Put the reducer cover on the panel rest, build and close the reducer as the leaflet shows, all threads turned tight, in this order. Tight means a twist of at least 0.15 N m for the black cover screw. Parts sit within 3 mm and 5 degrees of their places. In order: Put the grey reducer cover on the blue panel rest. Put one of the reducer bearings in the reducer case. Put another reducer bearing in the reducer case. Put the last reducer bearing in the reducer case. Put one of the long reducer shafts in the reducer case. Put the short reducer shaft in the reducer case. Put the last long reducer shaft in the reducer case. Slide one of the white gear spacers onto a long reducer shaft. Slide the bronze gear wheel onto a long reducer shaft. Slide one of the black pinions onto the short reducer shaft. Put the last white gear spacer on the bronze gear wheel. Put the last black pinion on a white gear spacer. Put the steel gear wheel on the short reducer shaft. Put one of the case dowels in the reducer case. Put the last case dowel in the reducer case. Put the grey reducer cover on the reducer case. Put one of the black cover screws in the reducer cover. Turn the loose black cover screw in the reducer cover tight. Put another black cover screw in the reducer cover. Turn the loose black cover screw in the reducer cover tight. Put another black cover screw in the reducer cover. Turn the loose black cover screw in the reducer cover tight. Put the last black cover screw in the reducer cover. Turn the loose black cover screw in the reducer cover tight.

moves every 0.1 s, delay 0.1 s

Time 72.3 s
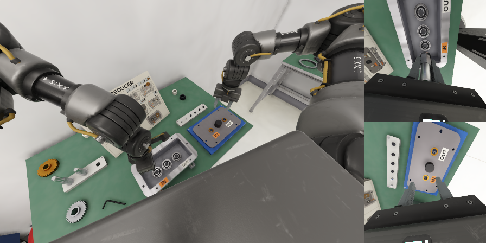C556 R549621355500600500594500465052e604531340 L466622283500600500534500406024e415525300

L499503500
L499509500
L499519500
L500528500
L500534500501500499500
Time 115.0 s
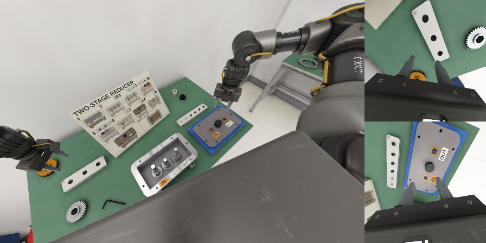C556 R549621355500600500594500465052e604531340 L360637287500600500499500400051e346538237

L436501503500499501500
L440500503
L449500503
L460500503e501509507
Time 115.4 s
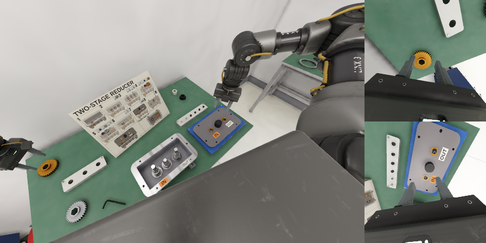C556 R549621355500600500594500465052e604531340 L335637289500600500500500400051e345540234

L473500502
L483500501
L492500501
hold
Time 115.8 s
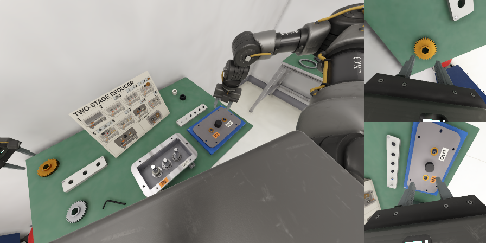C556 R549621355500600500594500465052e604531340 L324637289500600500500500400051e345543237

hold
hold
hold
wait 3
L500505500500502500500
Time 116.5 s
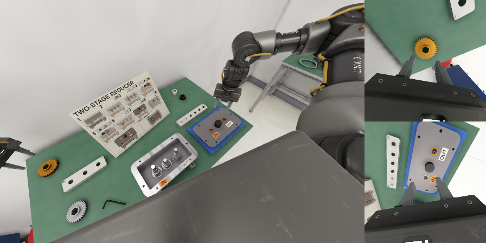C556 R549621355500600500594500465052e604531340 L324637289499600500500500400051e345543237

L500512500500504499500
L500523499500507499500
L500532499501509500500
L500537499501509500500
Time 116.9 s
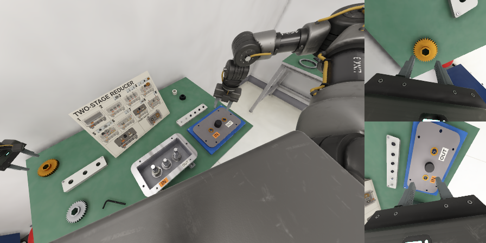C556 R549621355500600500594500465052e604531340 L324644289500600500493500400051e346545239

L500536499501508500500e502524504
L500529500500506500500
L500524500
L501515501
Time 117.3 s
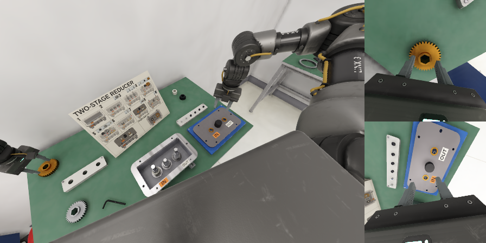C556 R549621355500600500594500465052e604531340 L324657289501600500482500402051e347554241

L500510499
L500504500
hold
hold
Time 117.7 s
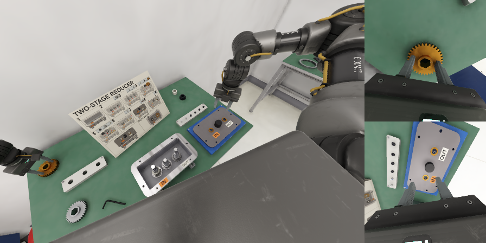C556 R549621355500600500594500465052e604531340 L324661289500600500482500402051e347557243

hold
L500500500500500500460
L500500499500500500460
L500500499500500500460
L500499500500500500462
hold
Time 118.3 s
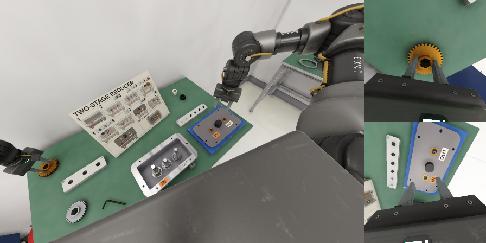C556 R549621355500600500594500465052e604531340 L324661289500600500482500402036e347557243

hold
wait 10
L501495500
L501491500
L501484500
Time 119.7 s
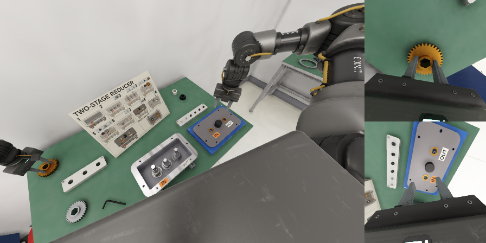C556 R549621355500600500594500465052e604531340 L324660289500600500482500402035e348557242

L503479500
L510472499501498500500
L520470499500496500500
L532472498500494500500
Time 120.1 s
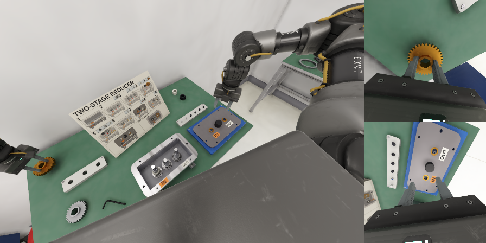C556 R549621354500600500594500465052e604531340 L327652289500600501484501401035e346553239

L542477497500492500500
L553480496500490500500
L562483496500488499500e498491493
L569486496500487499500
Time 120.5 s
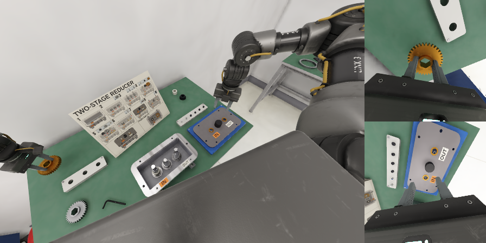C556 R549621355500600500594500465052e604531340 L345643288500600501496501400035e344548233

L570487496500487499500
L570487496500487499500
L568488496499487499500
Re500500500 L570488496499486499500e513491537
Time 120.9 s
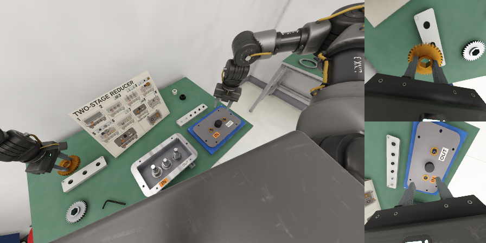C556 R549621355500600500594500465052e604531340 L373638286500600501516501401035e345546235

L569488496500486500500e518482545
L570487498500487500500e526484553
L570487500499487499500e532488557
L569487505499487499500e542483562
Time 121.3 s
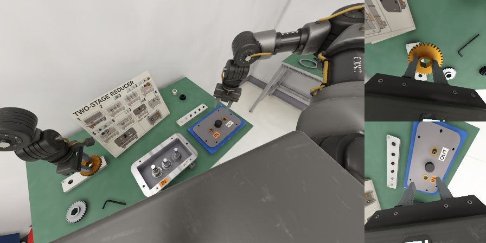C556 R549621355500600500594500465052e604531340 L397635285499600501532502405035e352541253

L568487508500487499500e551478562
L567488511500487500500e556482559
L569487513499486499500e561486553
L569486515500486499500e565488547
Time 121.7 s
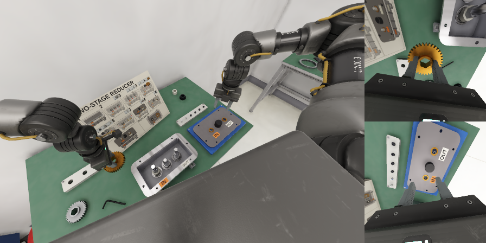C556 R549621355500600500594500465052e604531340 L428630288500600501551501414035e371535277

L567487515500487500500e564488539
L567487515500487500500e566490533
L567488515500487500500e565493527
L566488515500487499500e563493520
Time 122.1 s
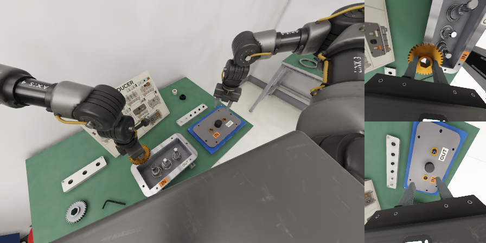C556 R549621354500600500594500465052e604531340 L452626294499600500565501424035e398530295

L564489514500487499500e560493514
L558493513501488499500e555498510
L549498511501490500500e548502507
L536502508500493500500e534506505
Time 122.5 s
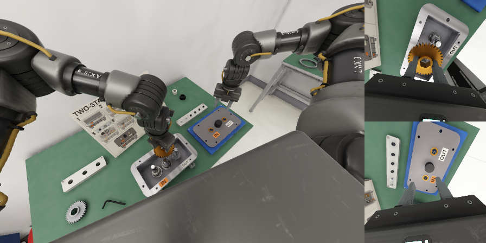C556 R549621354500600500594500465052e604531340 L480622300499600500579501439035e422529302

L526504506500495499500e524507503
L514505503501497499500e514506501
L505505502e506505501
L501502500500500500500e503501500
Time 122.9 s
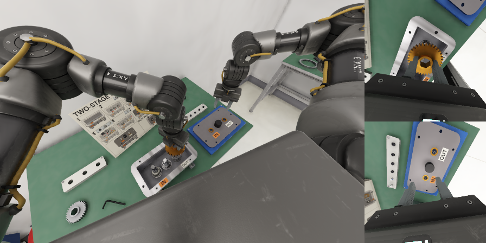C556 R549621354500600500594500465052e604531340 L490625303500600501583501444035e434531303

hold
hold
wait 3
L499499499
hold
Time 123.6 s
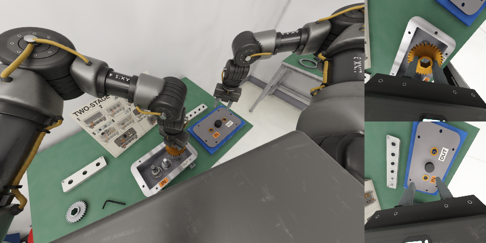C556 R549621355500600500594500465052e604531340 L490626303500600500583501444035e435532303

hold
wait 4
L500503499
L499509499
L499518499
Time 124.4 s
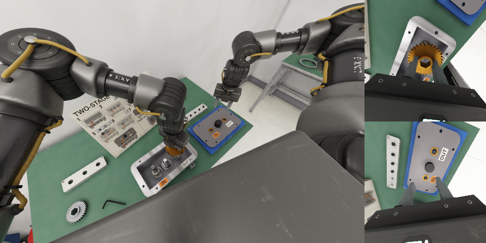C556 R549621355500600500594500465052e604531340 L490626303500600501583500444035e435533303

L499525500500499500500
L500528500
L500526499
L500520499
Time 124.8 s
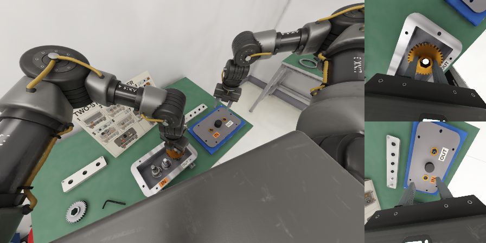C556 R549621355500600500594500465052e604531340 L490637303500600500583500445035e436541304

L500514499
L500508499
L500503500
L500500500
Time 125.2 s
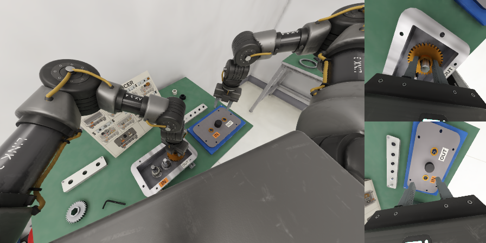C556 R549621355500600500594500465052e604531340 L490644303500600500583500445035e436547305

hold
hold
hold
L499500499
L499502499
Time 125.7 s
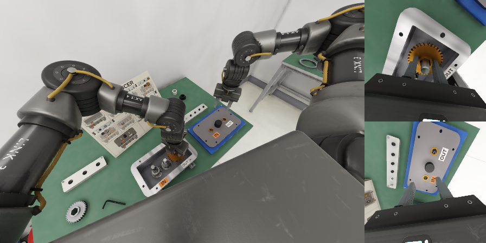C556 R549621355500600500594500465052e604531340 L490645303500600500583500445035e436547305

L500505500
L500508500
L500511499e499518500
L500512499
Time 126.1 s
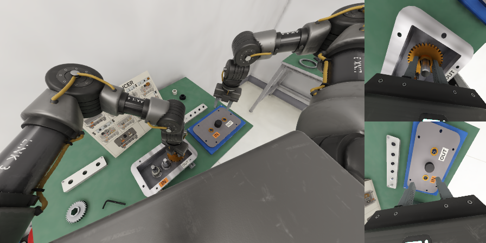C556 R549621355500600500594500465052e604531340 L490647303500600500583500445035e437550305

L500512500
L500510500
L500508499
L500503500
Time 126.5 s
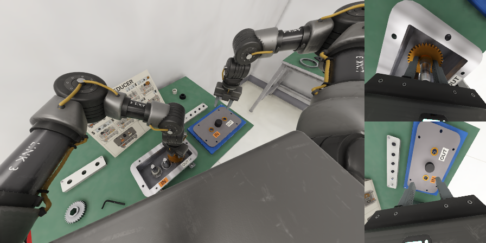C556 R549619355500600500594500465052e604530340 L490651303500600500583500445035e436555304

L500500500
hold
hold
L500500499500500500512
hold
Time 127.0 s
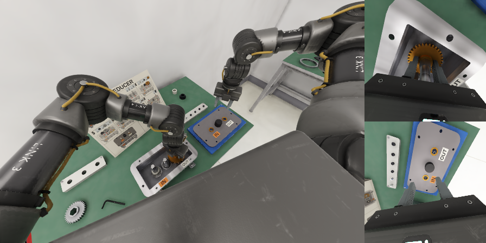C556 R549619355500600500594500465052e604530340 L490653303500600501583500445035e436556304

hold
hold
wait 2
L500496500
L500490500
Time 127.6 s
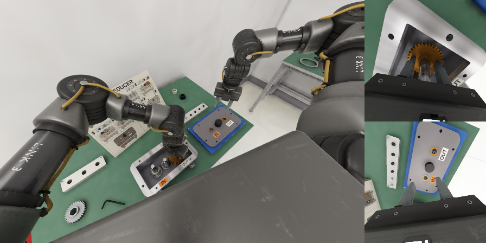C556 R549619355500600500594500465052e604530340 L490653303500600501583500445047e436556304

L499480500
L499472500
L499461499
L498454499
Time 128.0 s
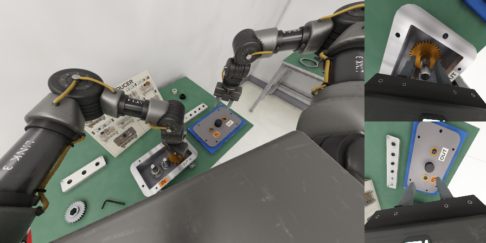C556 R549619355500600500594500465052e604530340 L490646303500600501583500445047e435551305

L492454499499501500500e490458497
L484458497499502500500e485451494
L472467495500503500500e475459492
L460475493500503500500
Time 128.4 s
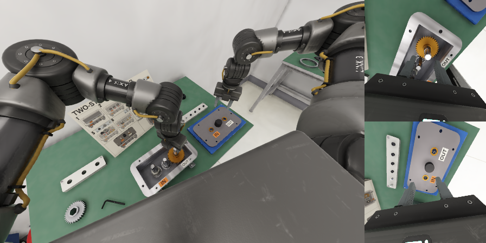C556 R549619355500600500594500465052e604530340 L487628302500600500583500444047e431534304

L449486490499504500500
L441494489499506500503
L436498489500506500500
L434500488500506500500
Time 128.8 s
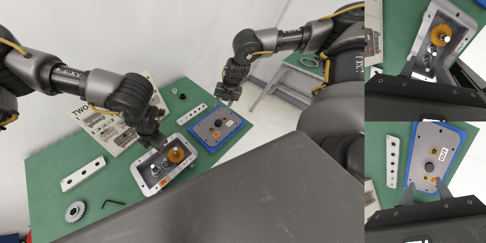C556 R549619355500600500594500465052e604530340 L467620299500600500579500439047e412527299

L434500487500506500500e438498470
L434500487499506500500e439497464
L434500488499506501500
L432500487500506501500
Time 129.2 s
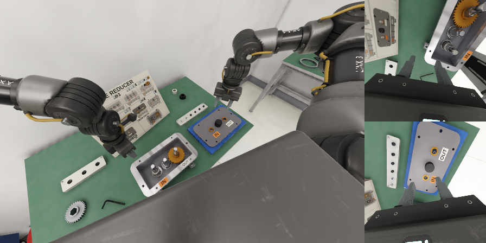C556 R549619355500600500594500465052e604530340 L441621294501600501573500432050e385526287

L433500488500506501500
L434500488500506500500
L434500488500506500500e457502441
L434500487500506501500
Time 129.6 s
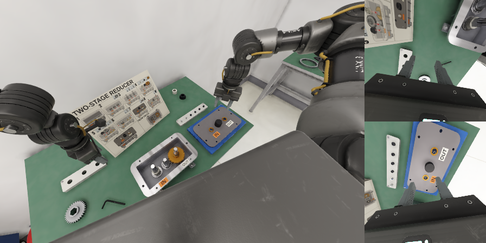C556 R549619355500600500594500465052e604530340 L413621289501600500567500426050e362528266

L436499488500506501500
L441499489500506501500
L450500491500505500500
L460500493500504501500
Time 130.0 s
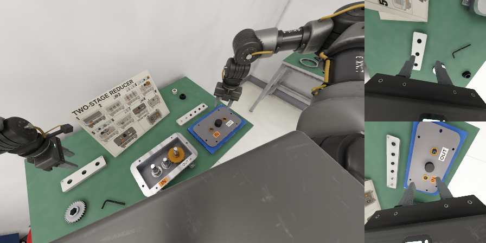C556 R549619355500600500594500465052e604530340 L387620284501600500561500420050e349530242

L473500496
L483500497500501501500
L493500499
hold
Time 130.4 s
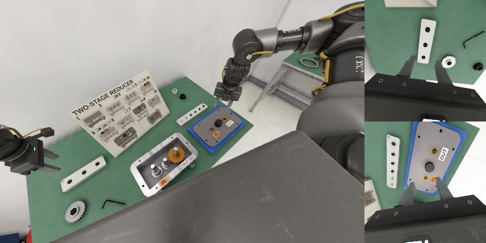C556 R549619355500600500594500465052e604530340 L375621282500600500557500418050e345532232

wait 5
L501500500
hold
hold
hold
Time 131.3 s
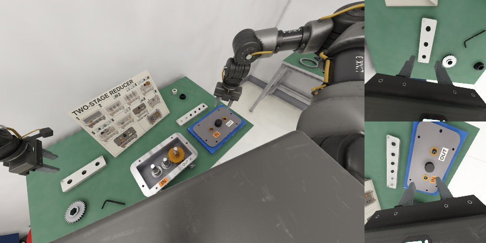C556 R549619355500600500594500465052e604530340 L374621282500600500557500418050e345532232

B501500505
B503500519
R499500500 L499500500 B506500538
B508500552
R496499501 L497501499 B509500554
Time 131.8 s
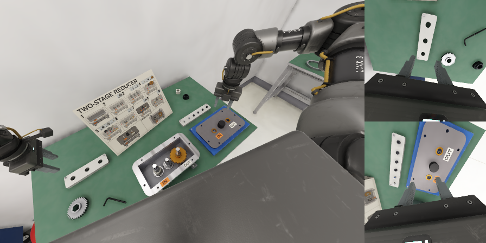C556 R549619355499600500594500465052e603530340 L374620282500600500557500418050e344532232

B507500545
R501500499 B504500527
L503498500
R505500498 L504498501
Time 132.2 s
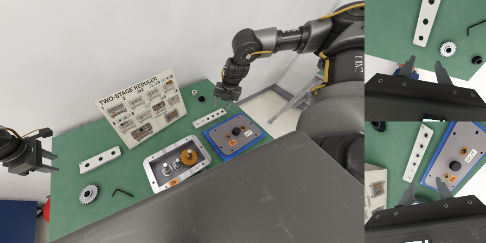C556 R549619355500600500594500465052e605530340 L374621281500600500557500418050e346532232

hold
hold
hold
hold
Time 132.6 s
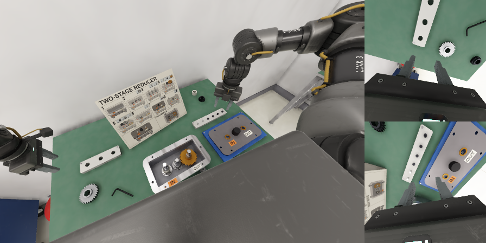C556 R549619354500600500594500465052e604530340 L374620282500600500557500418050e345532232

hold
hold
hold
hold
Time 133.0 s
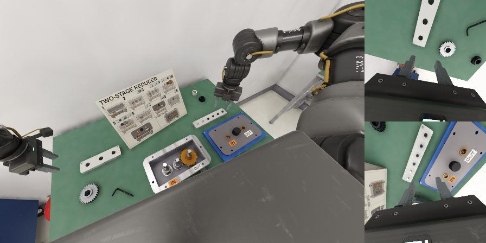C556 R549619355500600500594500465052e604530340 L374620282500600500557500418050e345532232

R498501505
R497503511500501500500
R495506522500502500500
R492509532500503500500
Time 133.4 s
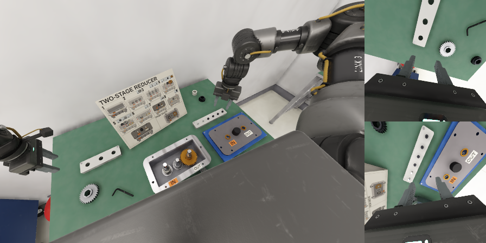C556 R549619356500600500594500465052e603530340 L374621282500600500557500418050e345532232

R488513544500504500500
R486516554500505500500
R485517560501505500500e460508518
R484518564501505500500e450509519
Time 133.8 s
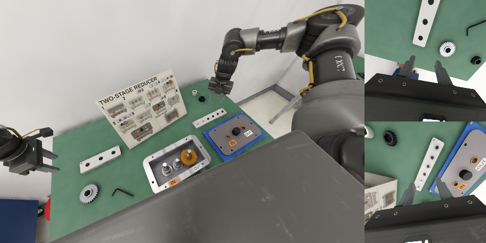C556 R544625373500600499592500460052e593533346 L374620282500600500557500418050e345532232

R484517564501505500500
R485516560501505500500
R488514550502505499500
R490512540502504499500
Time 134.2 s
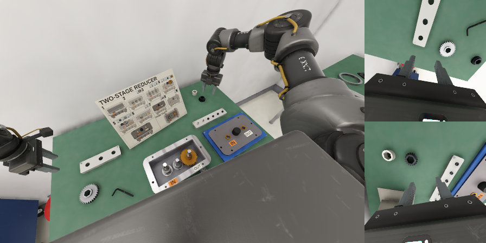C556 R538632398500600498588500453052e572539353 L374620282500600500557500418050e345532232

R493508527
R495504518501501500500
R498502509
hold
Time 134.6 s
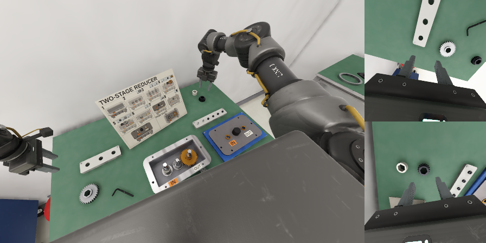C556 R535635411500600499587499450052e554546355 L374620282500600500557500418050e345532232

hold
hold
hold
hold
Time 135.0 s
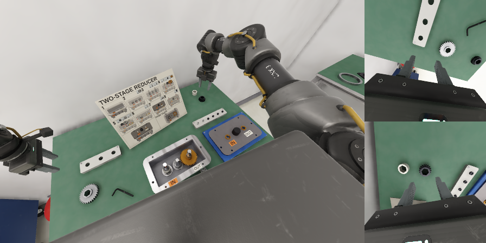C556 R535635412500600500586500450052e553547355 L374620282500600500557500418050e345532232

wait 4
R500505500500502500500 Le500496502
R500511500500504500500
R500523500500507500500
R500532500500509500500
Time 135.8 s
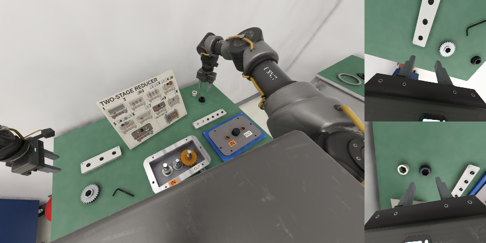C556 R535639412500600500585500447052e552550355 L374622282500600500557500418050e345533233

R499536500500510501500
R500535500501508501500
R500530499501505500500
R500524500
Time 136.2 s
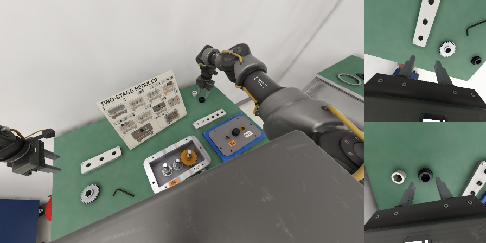C556 R535653411500600500578500437052e548561353 L374622282500600500557500418050e345533233

R500516500500501500500
R500510500
hold
hold
